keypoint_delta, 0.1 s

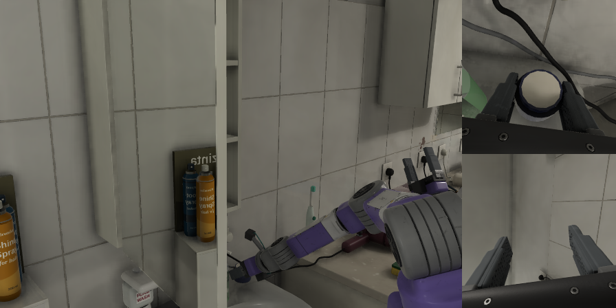R 562 298 1240, -15 -82 55, -36 57 74, 76. L 33 653 1199, -51 59 63, 78 0 63, 55. Camera 1530, 0 23 97, 100 0 0

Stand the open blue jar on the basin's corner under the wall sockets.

R500500500500500499500500500 L487518511492499494507499507
